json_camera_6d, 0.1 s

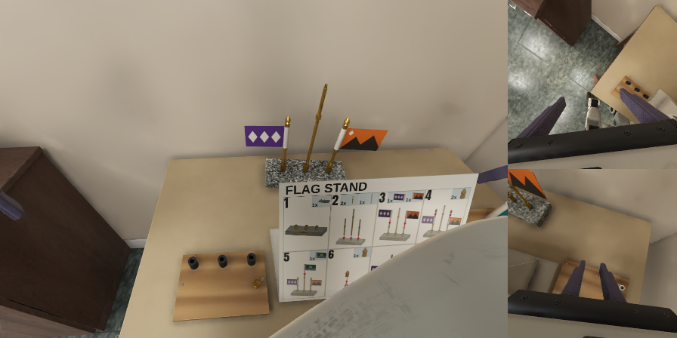R 600 19 565, -10 33 94, 98 -16 16, 34. L -351 87 242, 0 69 73, 66 -54 51, 128. Base. Head -28 46. Camera 605, 0 -69 -72
{"right": {"position": [0.600, 0.019, 0.565], "rotation": [-0.198, -0.932, 0.303, 0.975, -0.157, 0.156], "gripper": 0.034}, "left": {"position": [-0.351, 0.087, 0.242], "rotation": [-0.747, -0.481, 0.459, 0.665, -0.543, 0.513], "gripper": 0.128}, "base": [0.000, 0.000, 0.000], "head": [-0.489, 0.804]}

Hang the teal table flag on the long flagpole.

{"right": {"position": [0.647, 0.045, 0.561], "rotation": [-0.127, -0.959, 0.252, 0.989, -0.104, 0.101], "gripper": 0.034}, "left": {"position": [-0.351, 0.086, 0.241], "rotation": [-0.747, -0.482, 0.458, 0.665, -0.543, 0.513], "gripper": 0.128}, "base": [0.000, 0.000, 0.000], "head": [-0.487, 0.803]}
